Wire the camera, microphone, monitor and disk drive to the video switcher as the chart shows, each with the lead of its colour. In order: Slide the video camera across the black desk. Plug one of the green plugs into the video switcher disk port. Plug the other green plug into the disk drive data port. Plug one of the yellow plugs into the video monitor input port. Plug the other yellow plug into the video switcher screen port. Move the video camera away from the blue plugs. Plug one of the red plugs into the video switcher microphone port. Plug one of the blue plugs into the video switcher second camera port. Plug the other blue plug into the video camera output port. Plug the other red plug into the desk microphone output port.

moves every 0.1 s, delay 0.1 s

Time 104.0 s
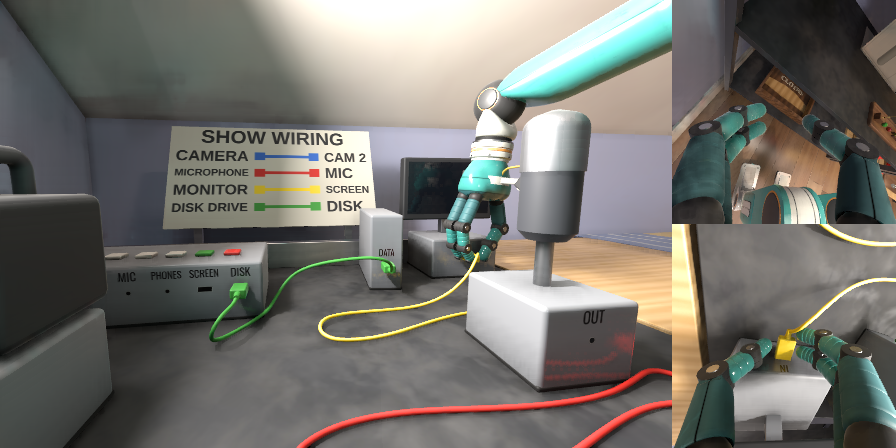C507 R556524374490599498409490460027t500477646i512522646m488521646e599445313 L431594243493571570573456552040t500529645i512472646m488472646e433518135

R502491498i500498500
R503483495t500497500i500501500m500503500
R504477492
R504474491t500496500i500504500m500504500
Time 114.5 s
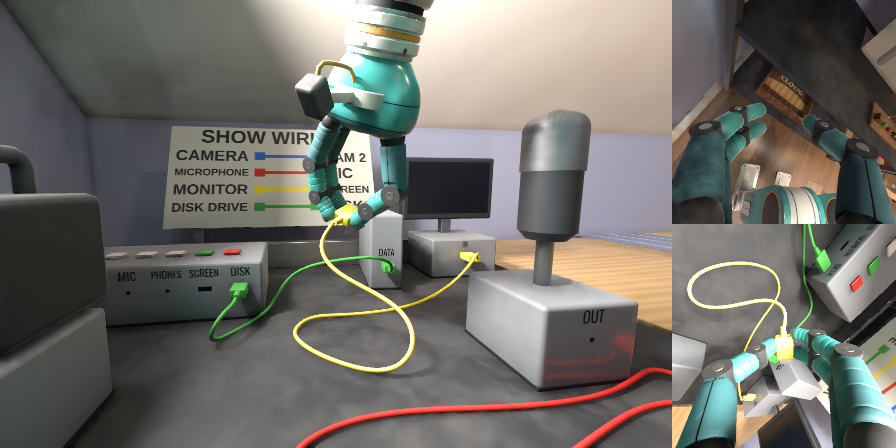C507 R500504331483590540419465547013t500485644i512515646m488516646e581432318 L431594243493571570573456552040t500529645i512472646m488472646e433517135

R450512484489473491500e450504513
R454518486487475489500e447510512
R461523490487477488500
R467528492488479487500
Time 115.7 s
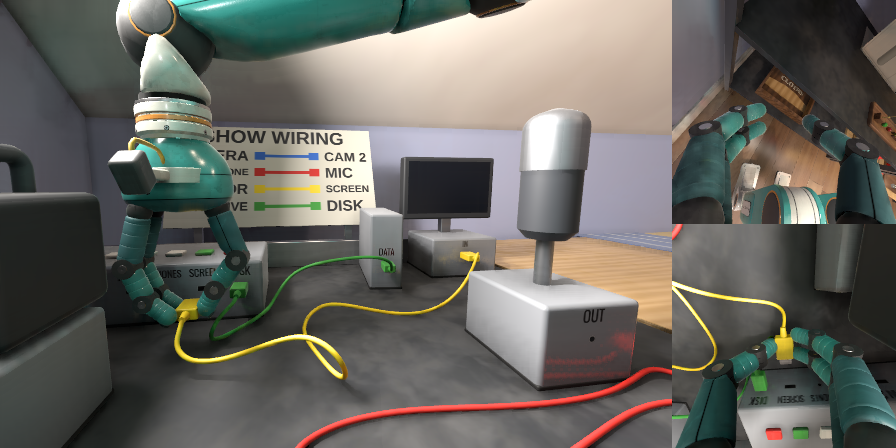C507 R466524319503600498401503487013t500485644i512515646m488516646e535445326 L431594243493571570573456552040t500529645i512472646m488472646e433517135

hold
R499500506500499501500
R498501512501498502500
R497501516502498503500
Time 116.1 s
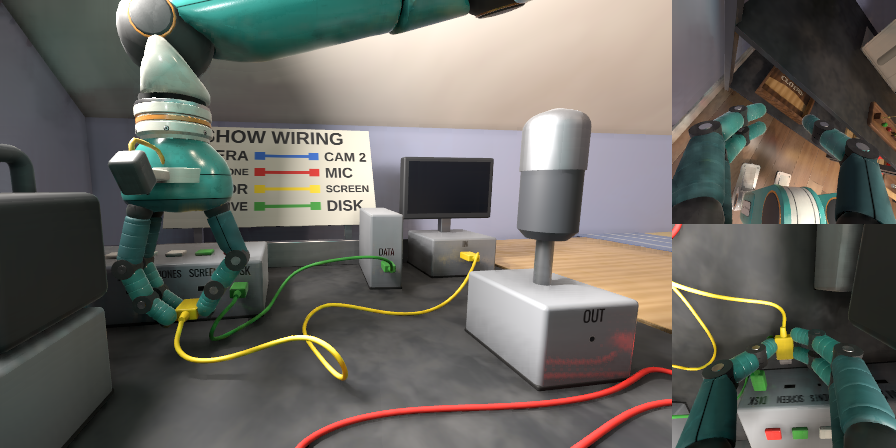C507 R465524320503600498401502486013t500485644i512515646m488516646e535446326 L431594243493571570573456552040t500529645i512472646m488472646e433517135

R497501516502498503500e503501501
R497500514501499502500t500528486i500471485e501499500
R498500512
R497500516
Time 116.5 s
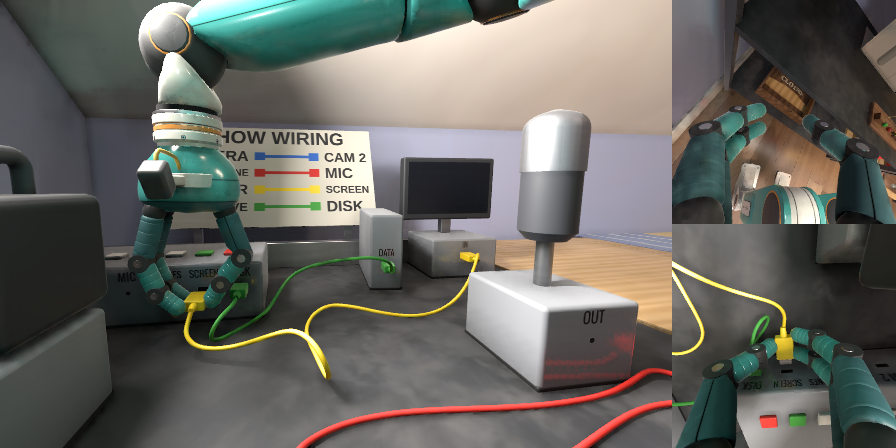C507 R464525327499600500401499484013t500485644i512515646m488515646e536447327 L431594243493571570573456552040t500529645i512472646m488472646e433518135

R496500520
R497500515
R499500511
hold
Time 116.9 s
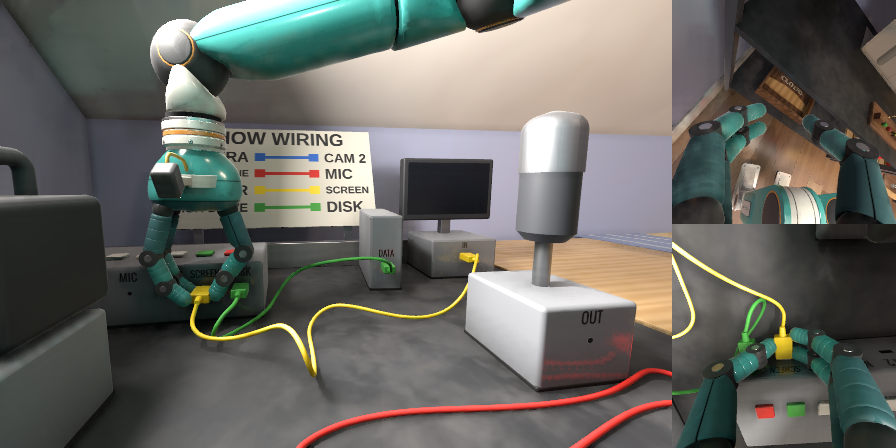C507 R463525332499600499401499483013t500484645i512514646m488515646e535449327 L431594243493571570573456552040t500529645i512472646m488472646e433518136

hold
hold
R499500504
R499500503
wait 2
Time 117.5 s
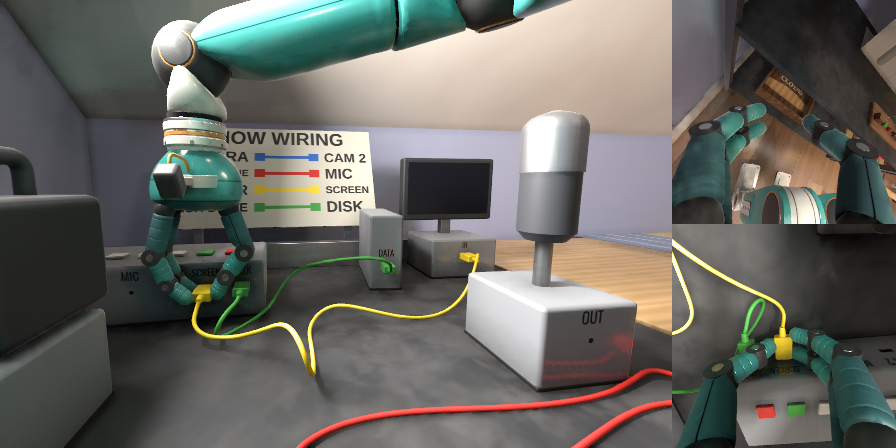C507 R463525332499600500401499483013t500484645i512514646m488515646e535448327 L431594243493571570573456552040t500529645i512472646m488472646e433518135

R500500501500500500500
hold
hold
hold
R500500500500500500500
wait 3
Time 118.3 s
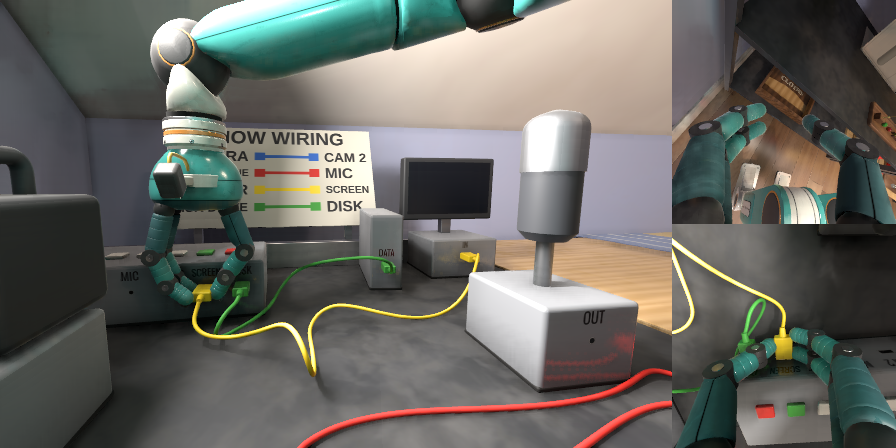C507 R463525332500600500402499482013t500484645i512514646m488515646e535448327 L431594243493571570573456552040t500529645i512472646m488472646e433518135

Rt500521490i500480490m500483492
Rt500506498i500494498m500495498
Rt500499500i500501500m500501500
Rt500498500i500502500m500502500
Rt500497500i500503500m500503500
Rt500497500i500503500m500504500
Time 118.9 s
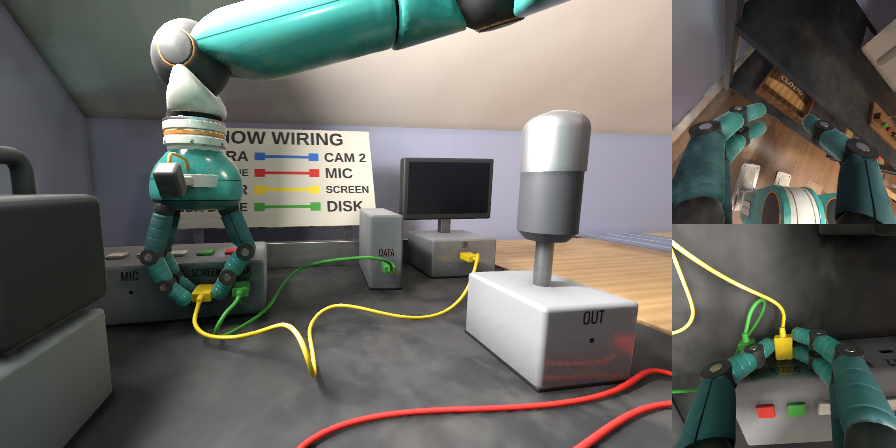C507 R463525332500600500402499482018t500481645i512517647m488517646e535448327 L431594243493571570573456552040t500529645i512472646m488472646e433518135

Rt500497500
Rt500497500m500504500
Rt500497500
Rm500503500
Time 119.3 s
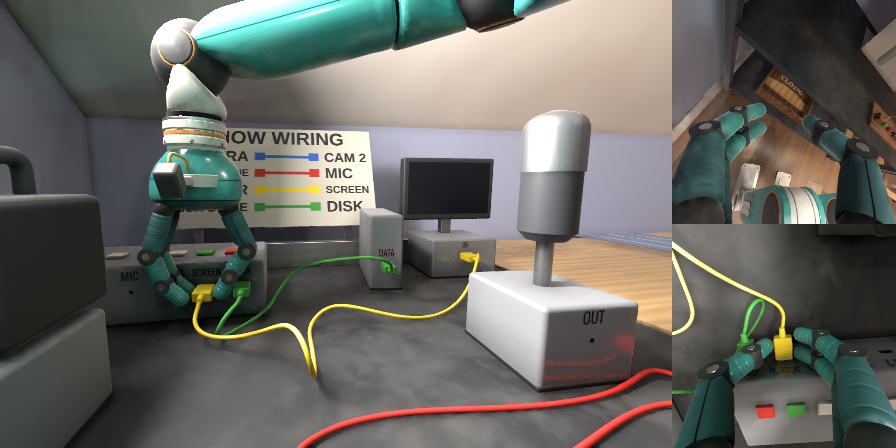C507 R463525332499600500402499482023t500479645i512519647m488519646e535448327 L431594243493571570573456552040t500529645i512472646m488472646e433518135

Rm500503500
Rt500497500
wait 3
R500501501504501501500t500498501
R500502502509500502500
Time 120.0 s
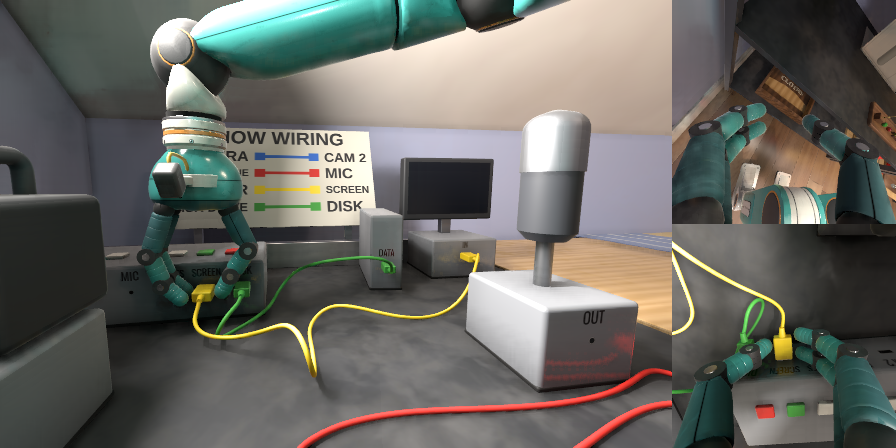C507 R463525332499600500402499483024t500478644i512519647m488520646e535448327 L431594243493571570573456552040t500529645i512472646m488472646e433518135

R500502501510499501500m500502501
R500502500508499501500
R501501500505500501500t500497502
R501501501
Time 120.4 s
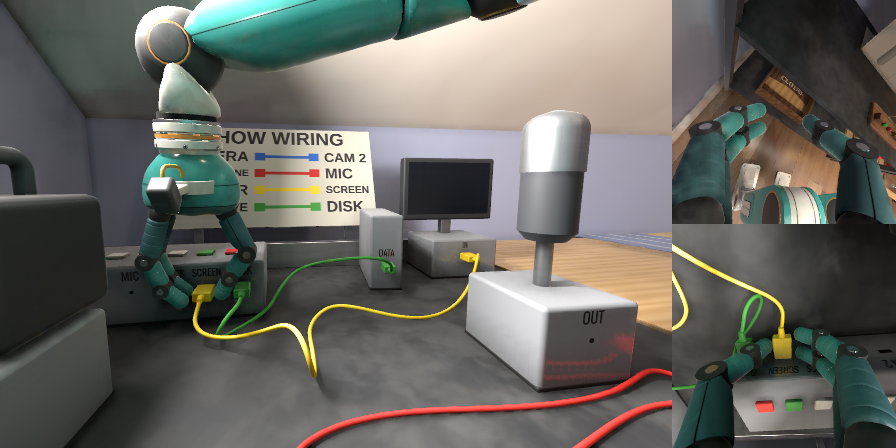C507 R463526332497599513402500481024t500479644i512519647m488520646e535446326 L431594243493571570573456552040t500529645i512472646m488472646e433518135

hold
Rt500501501i500495500m500497501
Rt500504500m500496500
Rt500505500i500494500m500495500
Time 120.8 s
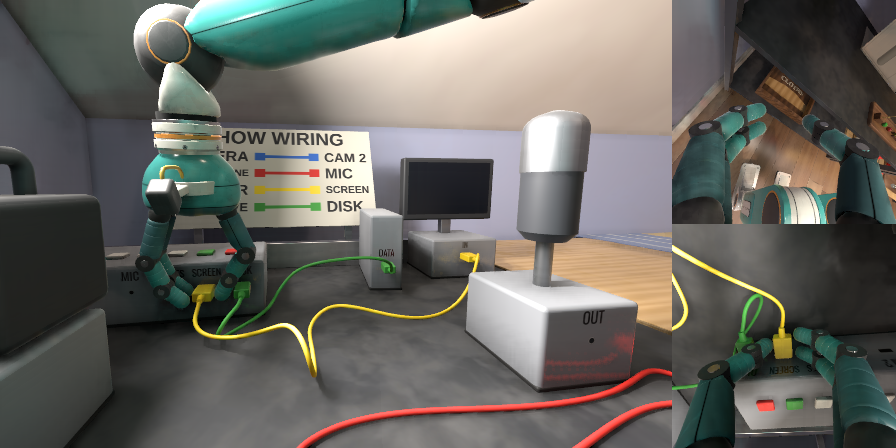C507 R463526333497599514402500482022t500479646i512517647m488520647e536445326 L431594243493571570573456552040t500529645i512472646m488472646e433518135

Rt500506500i500494500m500494500
Rt500500499i500499500
R501501499t500500499m500493499
R501501496m500492499
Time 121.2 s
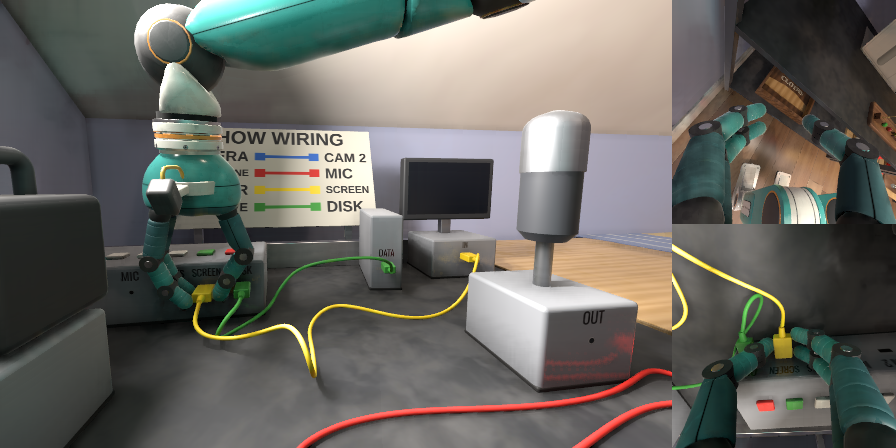C507 R463526332497599514402499481019t500481646i512515648m488518648e536445326 L431594243493571570573456552040t500529645i512472646m488472646e433518135

R502501494501500500500i500499499m500492499
R501501493t500507498i500493498m500494498
R501500494501500500500t500520492i500483493m500485493
R501500497t500530484i500476488m500476487
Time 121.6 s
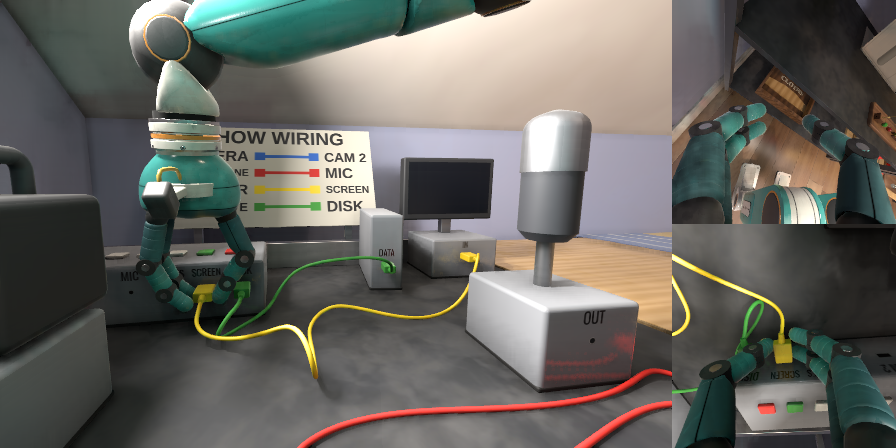C507 R463526331497599515402500482015t500482645i512512646m488515648e536445326 L431594243493571570573456552040t500529645i512472646m488472646e433518135

Rt500531482i500477488m500472485
Rt500530483m500472486
hold
R500500498
hold
R500500498500500501500
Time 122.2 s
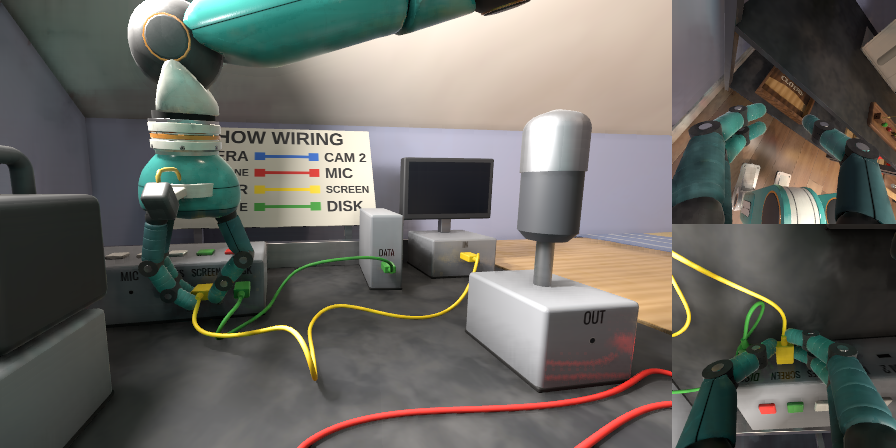C507 R463526330497599516402500482009t500485644i512508645m488515647e536445326 L431594243493571570573456552040t500529645i512472646m488472646e433518135

R501501499502498503500
R501501500504496504500
R501501500503497503500
R500500502
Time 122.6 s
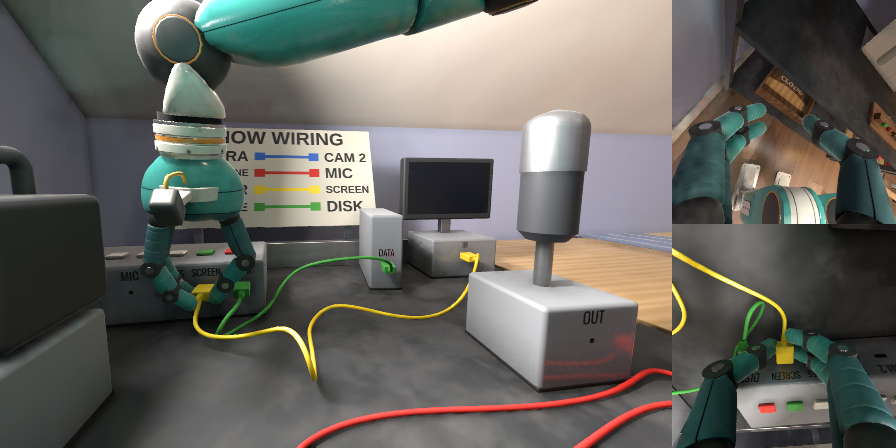C507 R464526331492598519402496478009t500485644i512508645m488515647e538445327 L431594243493571570573456552040t500529645i512472646m488472646e433518135

R499500507
R498500511
R498500511
hold
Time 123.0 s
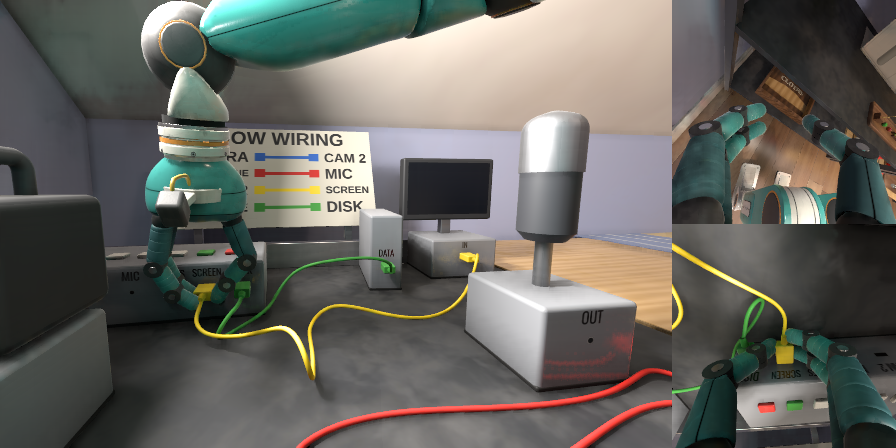C507 R463526332492598519403496478009t500485644i512508645m488515647e538445327 L431594243493571570573456552040t500529645i512472646m488472646e433518136

hold
hold
hold
R500500499e499497499
R501500494e500493498
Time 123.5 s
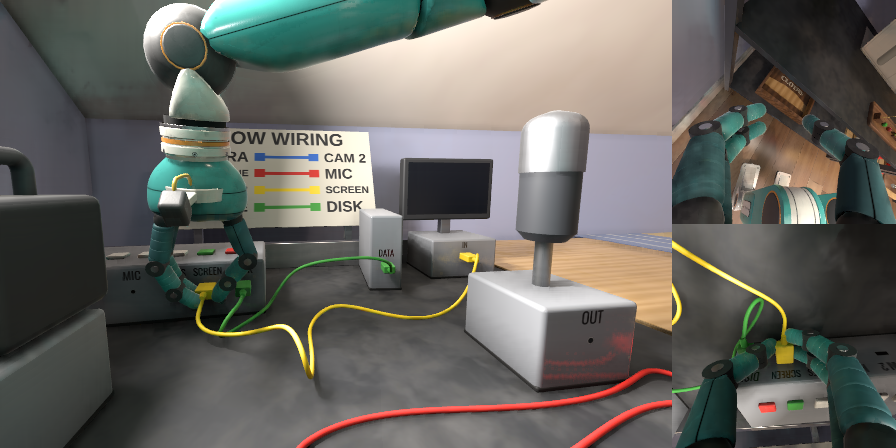C507 R463526333492598519403496478009t500485644i512508645m488515647e538445327 L431594243493571570573456552040t500529645i512472646m488472646e433518136

R501501494e499497499
hold
R501500495
hold
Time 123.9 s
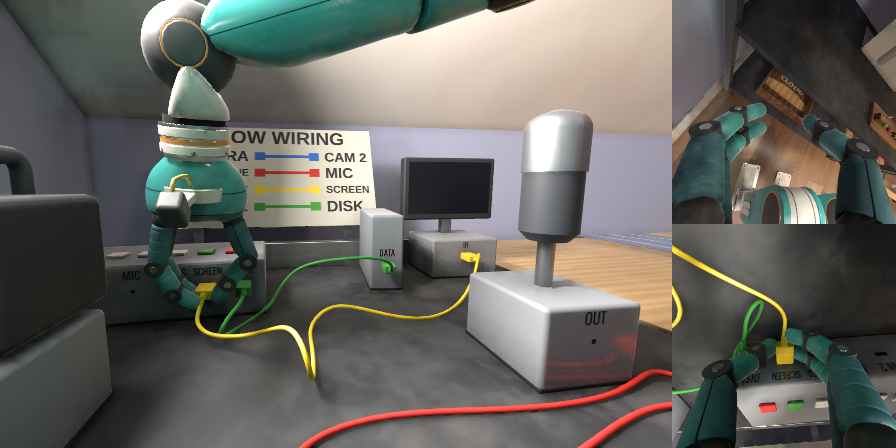C507 R464526332491598520403496478009t500485644i512508645m488515647e539444326 L431594243493571570573456552040t500529645i512472646m488472646e433518135

R500500500500500500500
hold
hold
hold
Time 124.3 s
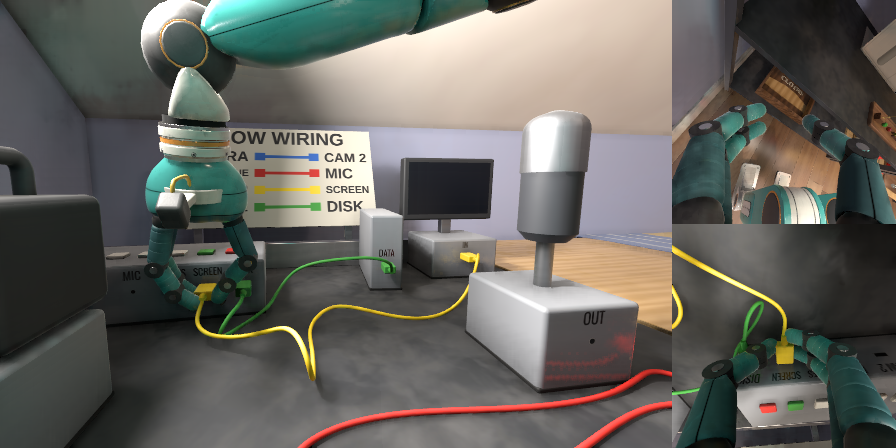C507 R464526332491598520403496478009t500485644i512508645m488515647e539444326 L431594243493571570573456552040t500529645i512472646m488472646e433518135

hold
Rt500524487i500484492m500477489
Rt500511496i500496498m500489495
Rt500496501i500510501m500503499
Rt500493501i500512501m500505499
Rt500493501i500513501m500505499
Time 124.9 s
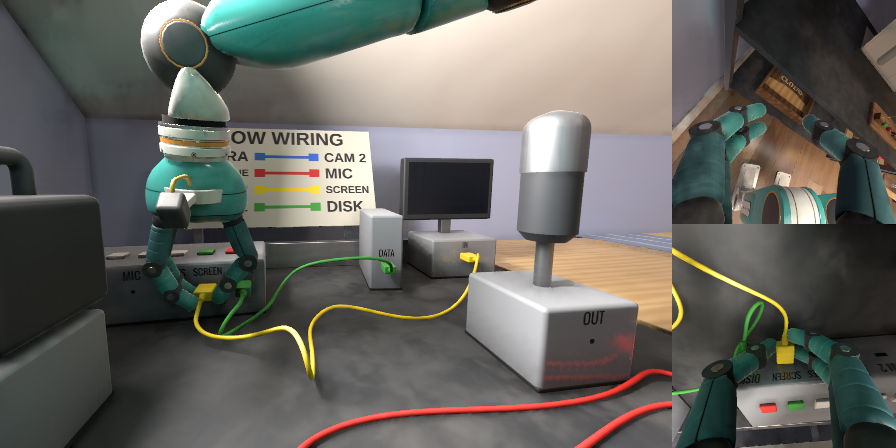C507 R464526332491598520403496478014t500483644i512512645m488518647e539444326 L431594243493571570573456552040t500529645i512472646m488472646e433518135

Rt500493501i500508501
Rt500494502i500502501
R501499500t500493501i500501500
R501491493t500493501
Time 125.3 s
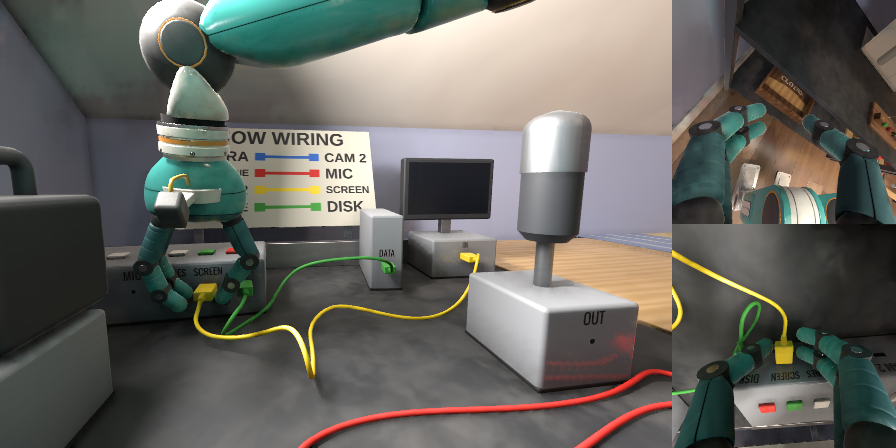C507 R463526331491598520403496478026t500479645i512522647m488521646e538444326 L431594243493571570573456552040t500529645i512472646m488472646e433518135

R501481485t500492501i500502500m500503500
R498479481t500494500i500504500m500505500
R494484481499500500500t500499500
R494491488
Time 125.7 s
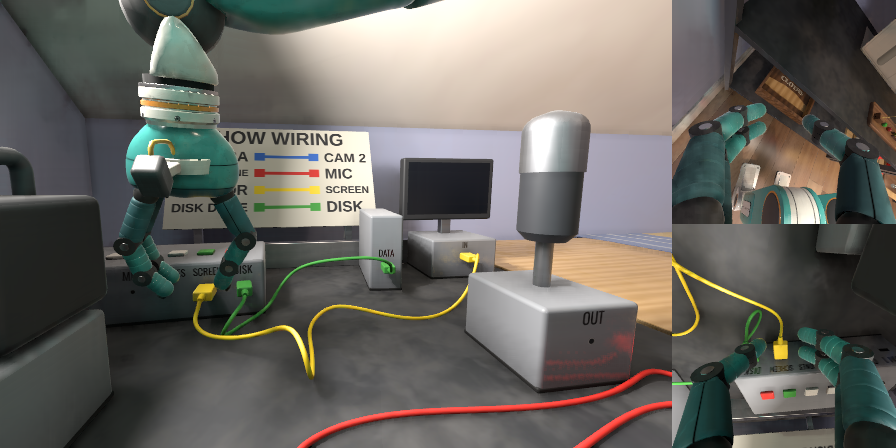C507 R463519325491598520403496478036t500471646i512524646m488524646e539440325 L431594243493571570573456552040t500529645i512472646m488472646e433518135

hold
hold
hold
R500503506499500499500t500502499
R501507514497500498500t500508498i500495499m500495499
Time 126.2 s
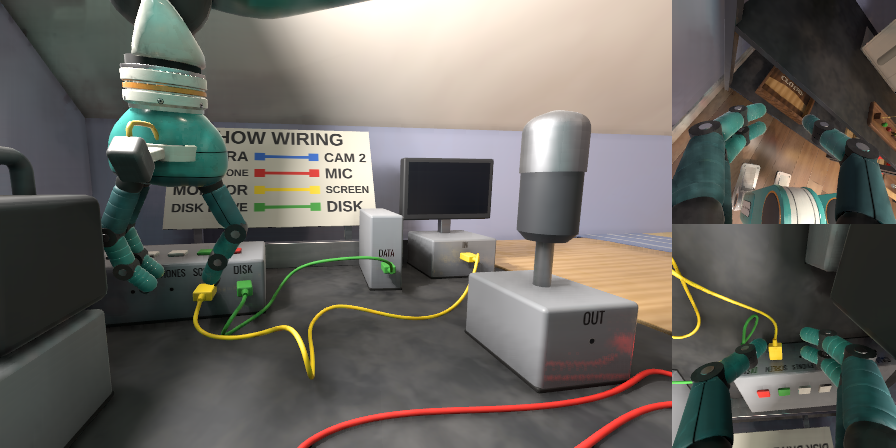C507 R462518323491598520403496478037t500472646i512526646m488526646e537439325 L431594243493571570573456552040t500529645i512472646m488472646e433518135

R502510519496501497500t500504500i500497500m500497500
R502510520496502496500t500504500i500496500m500496500
R501510516497501497500i500497501m500497501e497506501
R501511511t500508498i500494499m500495499
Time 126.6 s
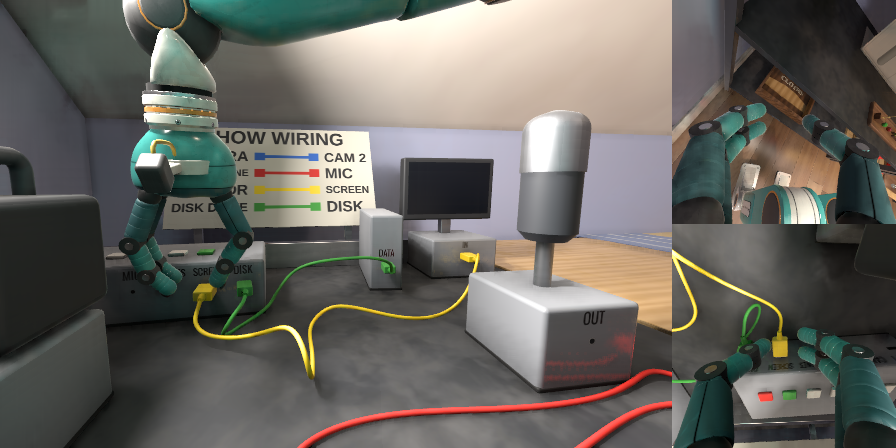C507 R463521330496599514402499480029t500477645i512523646m488523646e537443326 L431594243493571570573456552040t500529645i512472646m488472646e433518135

R501509506500500499500t500501500i500499500m500498500
R500507503t500507498i500494498m500495498
R499504501500500500500t500497502i500502501m500501501
Rt500497501m500501501
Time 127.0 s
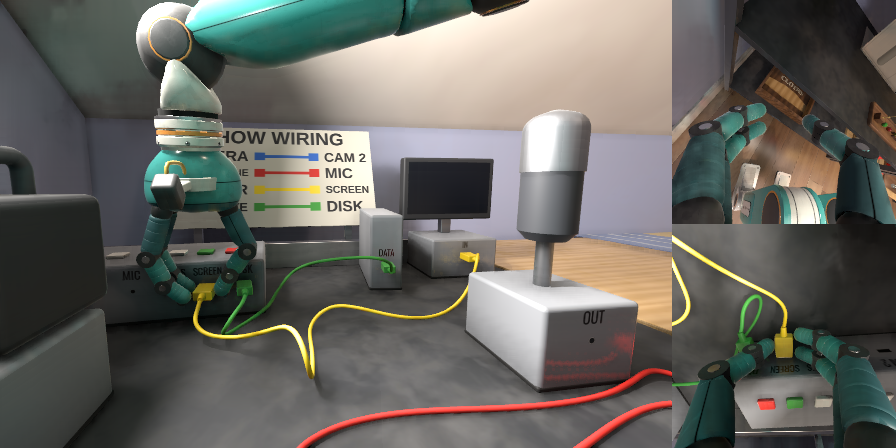C507 R463525333498599513402500480021t500481644i512519646m488520646e535445326 L431594243493571570573456552040t500529645i512472646m488472646e433518135

hold
Rt500503500i500496500m500497500
R501500500t500505500i500495500m500495500
Ri500495500
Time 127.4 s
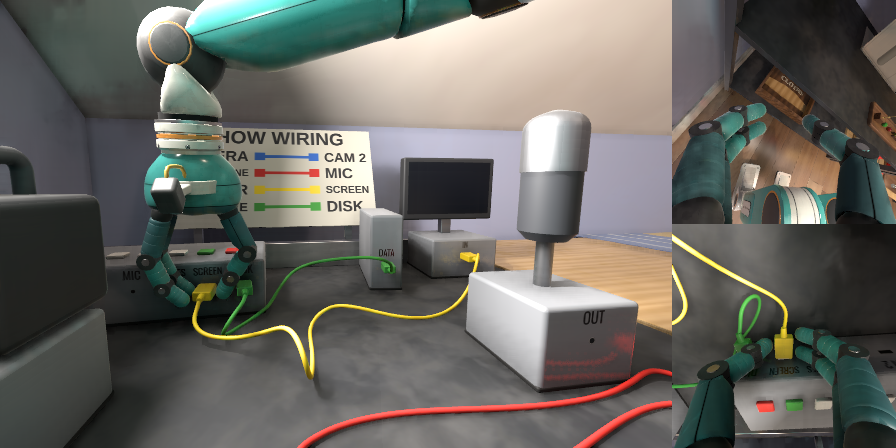C507 R463526333497599513402500480023t500479645i512520647m488520647e535445326 L431594243493571570573456552040t500529645i512472646m488472646e433518135

Rt500502500i500499500m500495500
Rt500505498i500495498m500496499
Rt500518492i500485494m500487495
Rt500529485i500477490m500479490
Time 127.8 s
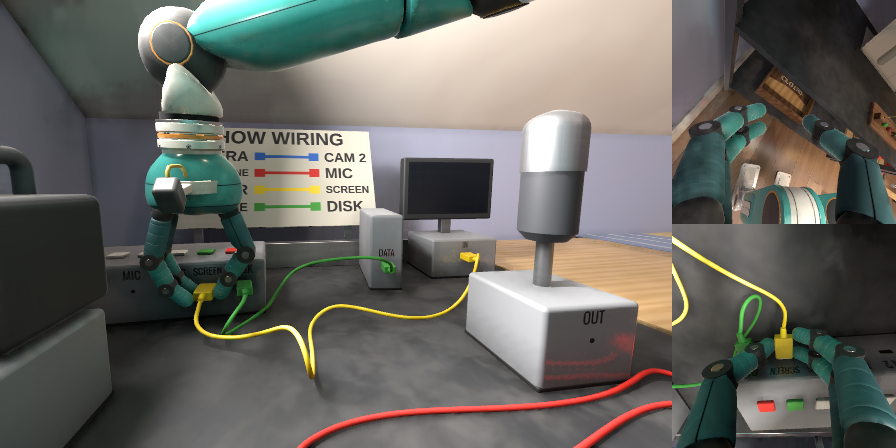C507 R463525333497599513402500480017t500482646i512517647m488516647e536445326 L431594243493571570573456552040t500529645i512472646m488472646e433518135

Rt500531482i500475488m500476488
Rt500531482i500474488m500475488
Rt500524488i500480492m500481492
Rt500508497i500493498m500493498
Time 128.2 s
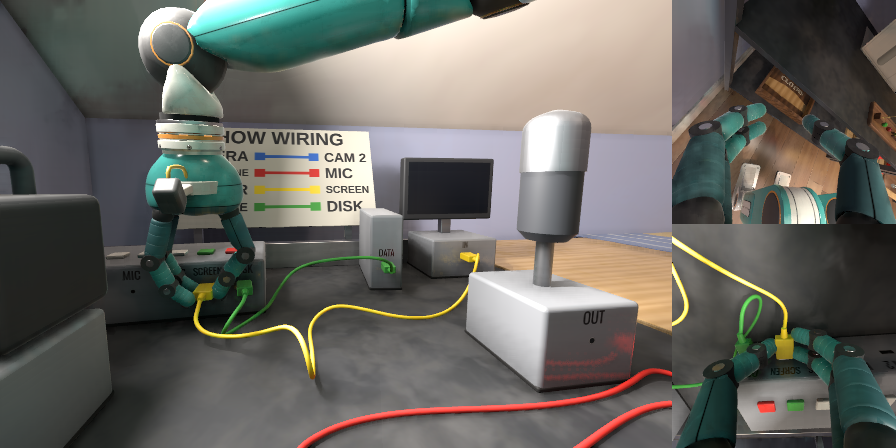C507 R463526333497599513402500480013t500485644i512516646m488515646e536446326 L431594243493571570573456552040t500529645i512472646m488472646e433518135

Rt500499500i500501500m500501500
Rt500498500i500502500m500502500
Rt500497500i500503500m500503500
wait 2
R500500498
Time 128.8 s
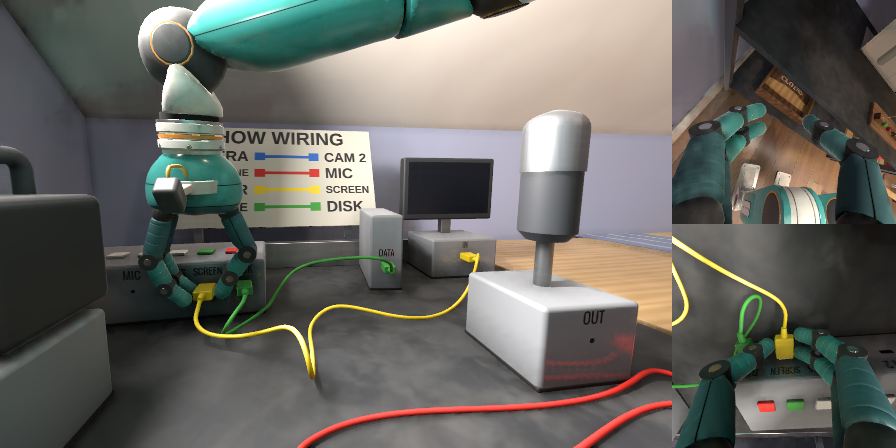C507 R463525333497599513402500480021t500481645i512519647m488519647e536445326 L431594243493571570573456552040t500529645i512472646m488472646e433518135

R501500497t500503501i500495500m500496500
Rt500504501m500495500
Rt500504500i500495500m500495500
R500500500t500501500i500499500m500499500
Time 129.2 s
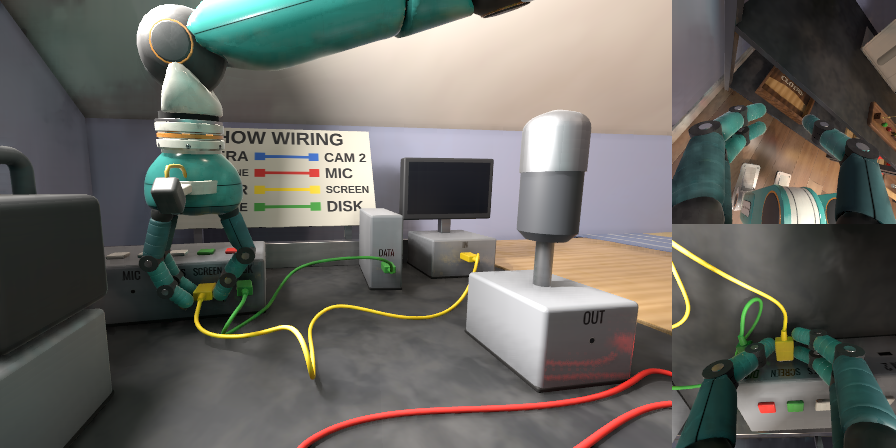C507 R463525333497599513402500480017t500483646i512516647m488517647e536445326 L431594243493571570573456552040t500529645i512472646m488472646e433518135

Rt500513494i500490496m500490496
Rt500525487i500481491m500481491
Rt500532481i500474487m500474487
hold
hold
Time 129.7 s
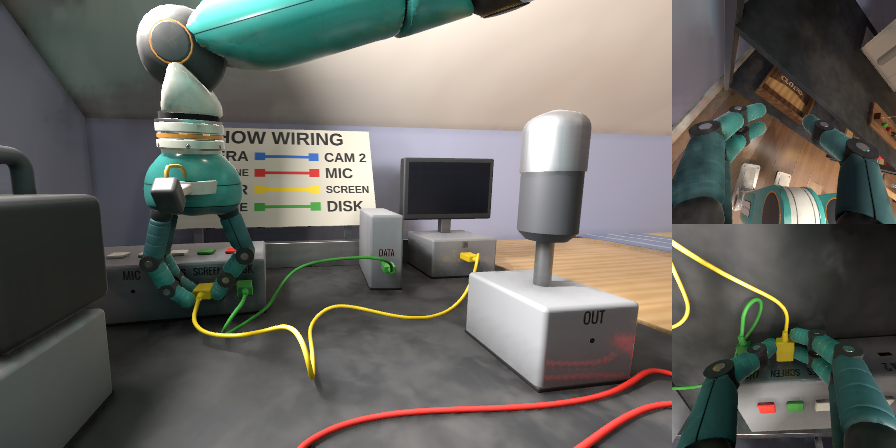C507 R463526332497599513402500480011t500486644i512512645m488516646e536445326 L431594243493571570573456552040t500529645i512472646m488472646e433518135

Ri500478490
hold
R501500501500497502500
R504500501501490506500
R504500501502488506500
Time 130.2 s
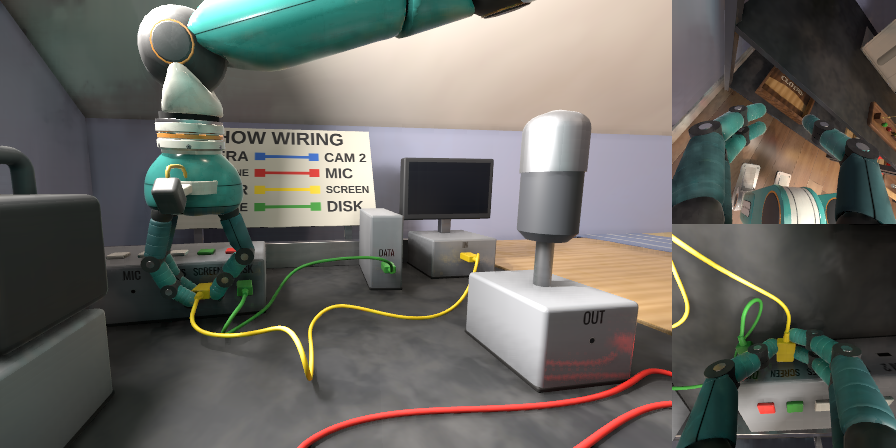C507 R463526332496599513402499478010t500487644i512512645m488516646e537445327 L431594243493571570573456552040t500529645i512472646m488472646e433518135

hold
R500500503
R499500507
R499499509500500501500
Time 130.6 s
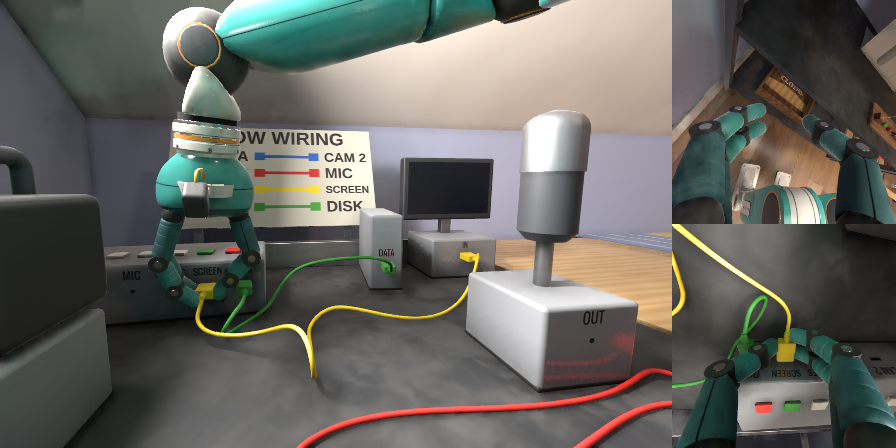C507 R464526333490599513406494468010t500487644i512512645m488516646e541446328 L431594243493571570573456552040t500529645i512472646m488472646e433518135

R499499508
hold
hold
hold
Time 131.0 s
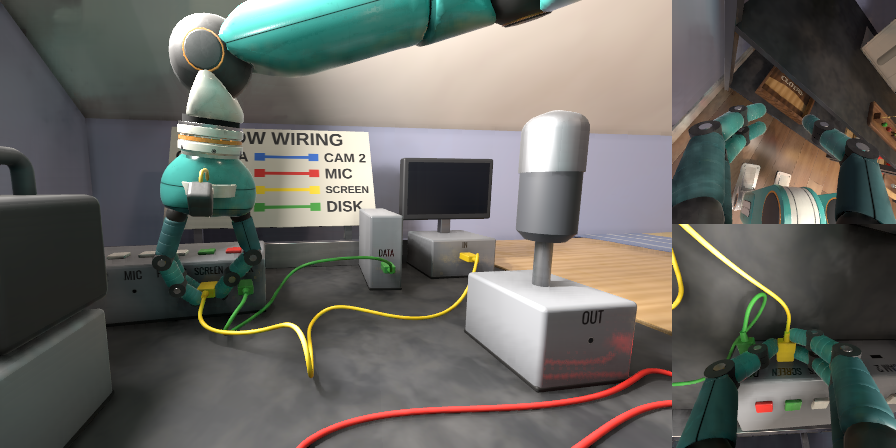C507 R464526334489599513406494467010t500487644i512512645m488516646e542447328 L431594243493571570573456552040t500529645i512472646m488472646e433518135

R500500501
R501500498
hold
hold
hold
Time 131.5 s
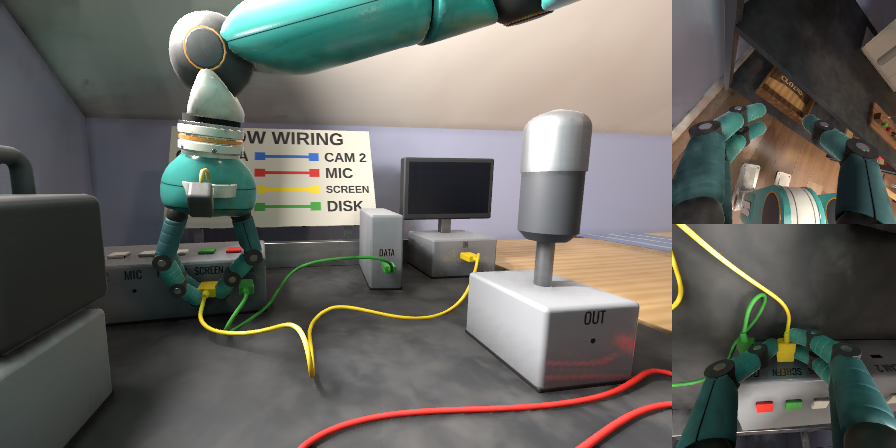C507 R464526334489598513406493467010t500487644i512512645m488516646e542446328 L431594243493571570573456552040t500529645i512472646m488472646e433518135

R501500497
R501500495
R502500493
R502499491
R503500489
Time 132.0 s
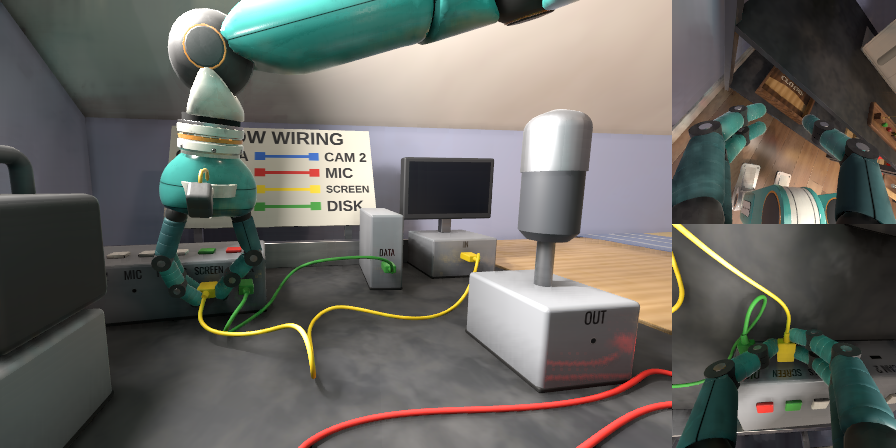C507 R464526333488598514406493468010t500487644i512512645m488516647e542446328 L431594243493571570573456552040t500529645i512472646m488472646e433518135

R503500488
R503499489e499493498
R503500487e498494498
R502500488
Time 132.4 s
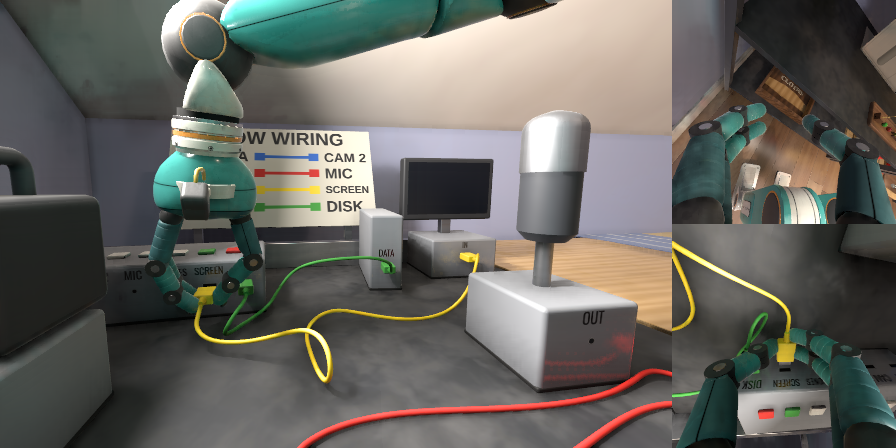C507 R466526328489598514406494468010t500487644i512512645m488516646e543445327 L431594243493571570573456552040t500529645i512472646m488472646e433518135

R502500491
hold
hold
hold
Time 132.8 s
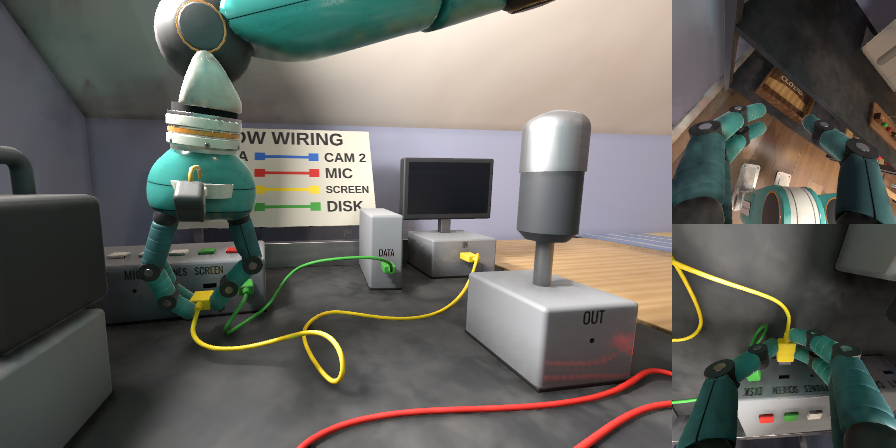C507 R466526325489598513406494468010t500487644i512512645m488516646e543444327 L431594243493571570573456552040t500529645i512472646m488472646e433518135

R499501504500498500500
R499502509501496501500
R499501511501496501500
R499501510501496501500
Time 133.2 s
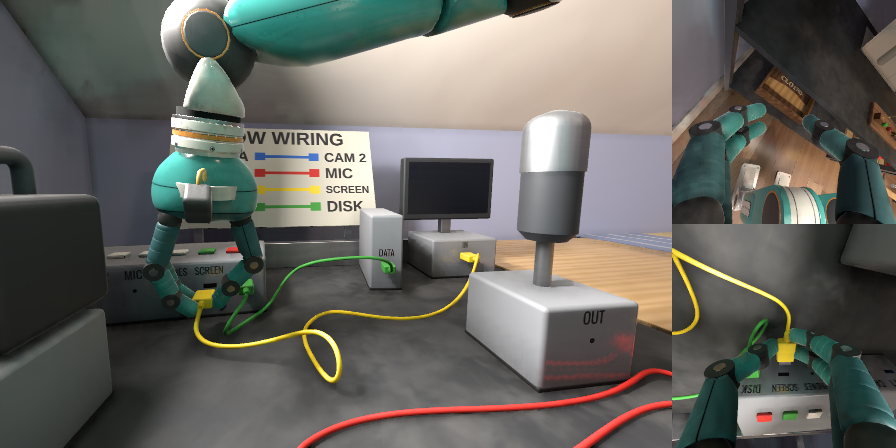C507 R466526328487598514407493464010t500487644i512512645m488516646e543445327 L431594243493571570573456552040t500529645i512472646m488472646e433518135

R498500508
R498500509
R496500514
R495500519
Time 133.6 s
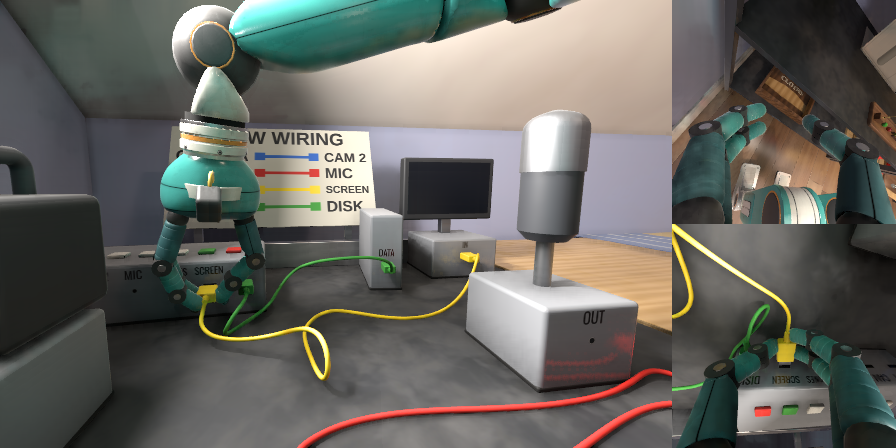C507 R465526332486598514408493462010t500487644i512512645m488516646e544446328 L431594243493571570573456552040t500529645i512472646m488472646e433518135

R496500515
hold
hold
hold
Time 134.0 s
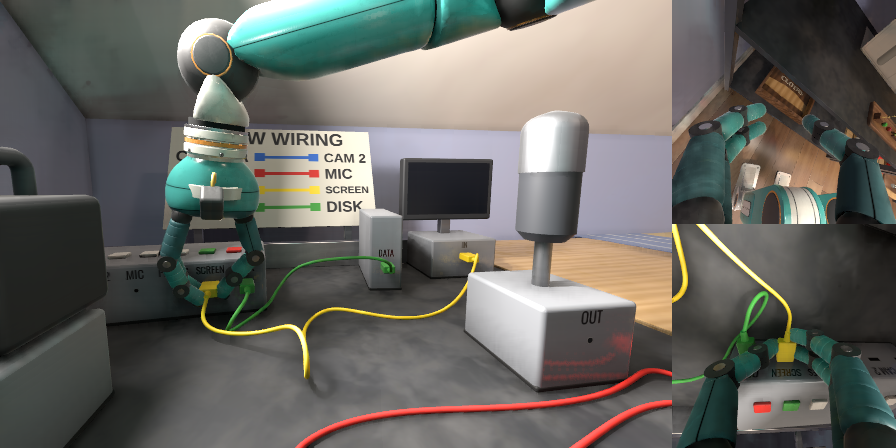C507 R464526335487598513408493461010t500487644i512512646m488516646e543447328 L431594243493571570573456552040t500529645i512472646m488472646e433518136

R500499502
R500498500
hold
R500499500
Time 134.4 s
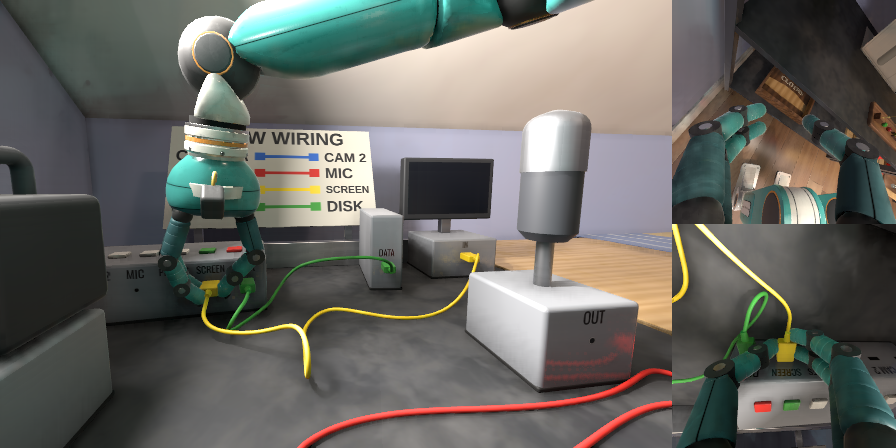C507 R464526335487598514408493462010t500487644i512512646m488516646e544447328 L431594243493571570573456552040t500529645i512472646m488472646e433518135

hold
hold
R500499499
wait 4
R500499498
hold
hold
R500500500
hold
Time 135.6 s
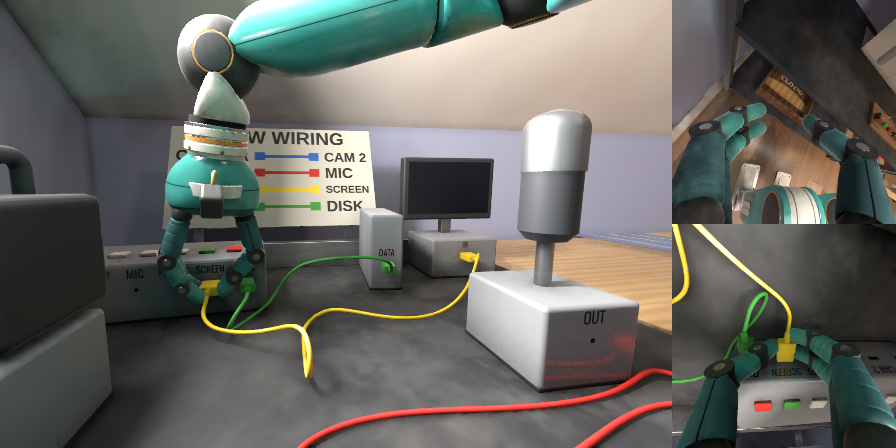C507 R464526335486598514408493462010t500487644i512512646m488516647e544447328 L431594243493571570573456552040t500529645i512472646m488472646e433518135

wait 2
Rt500527485i500479490m500475489
Rt500517492i500487494m500483493
Rt500500499i500501499m500497498
Rt500492502i500508501m500504500
Rt500491502i500509501m500504500
